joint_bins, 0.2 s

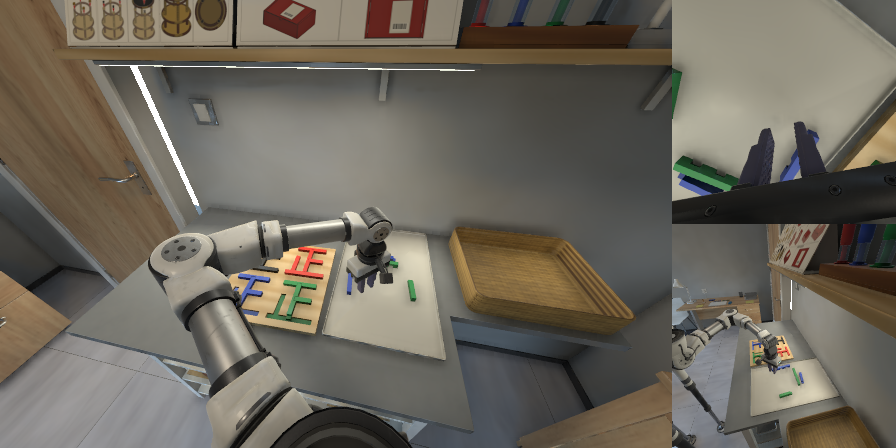R joints -51 97 93 119 86 84 77, 661 -60 61, 0 0 -100, -58 82 0, 24. Torso joints 616. Base. Head 3 38. Camera 256 5 600, 79 4 -62, 5 -100 0

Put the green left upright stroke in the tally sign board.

159 127 128 113 128 130 160 56 128 128 128 128 128 128
